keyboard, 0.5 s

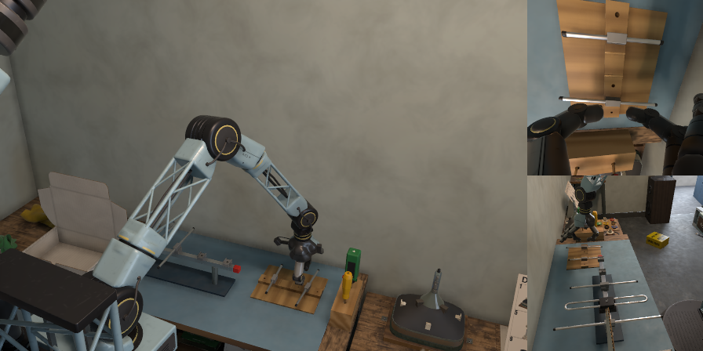R 169 1185 1497, 9 99 11, 34 -13 93, 34, tips 0 -30 158, 30 124 157, 0 27 161, -30 123 159. Camera 2048, 1 47 88, 100 -2 0

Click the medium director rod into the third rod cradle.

> d14 f6 s2 k4 j4
